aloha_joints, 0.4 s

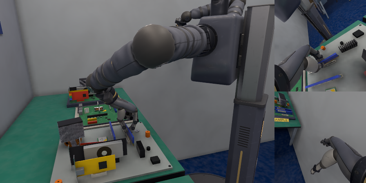R joints 4 126 1 122 101 -44 39, 460 -353 293, 0 0 -100, 100 0 0, 96, tips 15 -12 123, 21 106 124, 4 106 125, -13 107 122, -28 104 102. L joints 77 100 -103 115 117 -80 -117, 241 412 35, 1 0 -100, 54 84 0, 1, tips 15 -38 124, 24 -54 125, 6 -55 125, -10 -40 61, -21 -39 55. Torso joints 663. Base. Camera -202 921 388, 59 -76 -29, -80 -60 -3
[1.345, 1.744, -1.793, 2.003, 2.038, -1.390, -2.046, 0.01, 0.015, -0.038, 0.124, 0.024, -0.054, 0.125, 0.006, -0.055, 0.125, -0.010, -0.040, 0.061, -0.021, -0.039, 0.055, 0.062, 2.207, 0.023, 2.128, 1.769, -0.772, 0.678, 1.00, 0.015, -0.012, 0.123, 0.021, 0.106, 0.124, 0.004, 0.106, 0.125, -0.013, 0.107, 0.122, -0.028, 0.104, 0.102, 0.663, 0.000, 0.000, 0.000]

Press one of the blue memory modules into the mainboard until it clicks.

[1.363, 1.757, -1.746, 2.023, 2.055, -1.440, -2.009, 0.00, 0.018, -0.059, 0.115, 0.021, -0.043, 0.120, 0.005, -0.044, 0.119, -0.010, -0.041, 0.057, -0.021, -0.040, 0.052, 0.061, 2.207, 0.023, 2.128, 1.769, -0.771, 0.677, 1.00, 0.015, -0.012, 0.123, 0.021, 0.106, 0.124, 0.004, 0.106, 0.125, -0.013, 0.107, 0.122, -0.028, 0.104, 0.102, 0.664, 0.000, 0.000, 0.000]
